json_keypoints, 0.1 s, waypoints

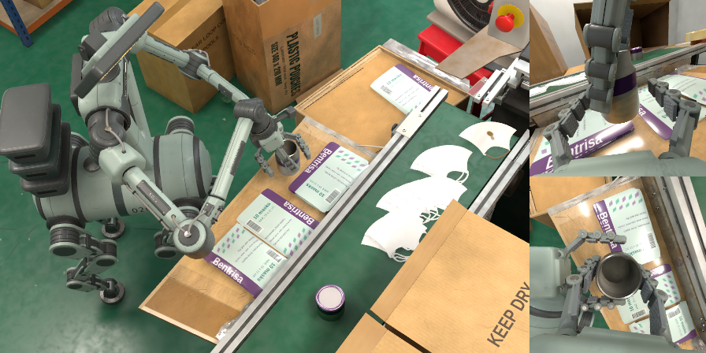R 536 -208 796, 36 6 -93, 17 -99 0, 65. L 534 -220 774, 36 -93 0, -93 -36 0, 104. Camera 488 -1357 2360, -1 57 -82, 99 -11 -9
{"right": {"points": [493.0, -215.7, 907.8, 528.8, -166.3, 796.1, 543.2, -249.7, 795.9]}, "left": {"points": [491.3, -107.6, 774.4, 476.4, -241.8, 774.2, 592.1, -197.5, 774.3]}}

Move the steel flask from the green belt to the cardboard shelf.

{"right": {"points": [493.2, -215.5, 907.8, 526.6, -152.7, 796.2, 545.5, -263.0, 795.8]}, "left": {"points": [491.6, -107.3, 774.5, 503.2, -231.3, 774.4, 565.9, -207.3, 774.4]}}
